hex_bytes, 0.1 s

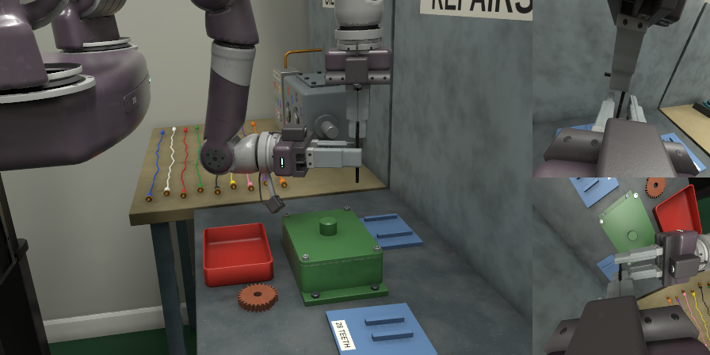R 132 207 768, 0 100 0, -97 0 24, 4. L 127 246 761, 97 -1 -25, -25 0 -97, 26. Base. Camera 428, -2 34 94, 100 6 0

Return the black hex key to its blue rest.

800800800800800800FEF80380180B800800800FFF800800800
